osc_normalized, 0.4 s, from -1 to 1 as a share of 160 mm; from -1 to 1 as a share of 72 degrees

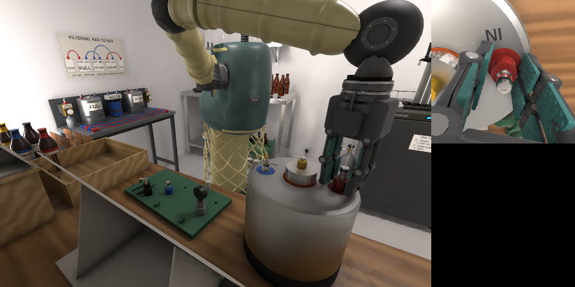R 911 -201 1021, 1 0 -100, 96 30 1, 32. Camera 1137 -520 1219, -88 28 -38, 31 95 -1

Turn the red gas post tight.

[0.000, -0.001, -0.001, 0.002, 0.000, 0.624, 0.43]
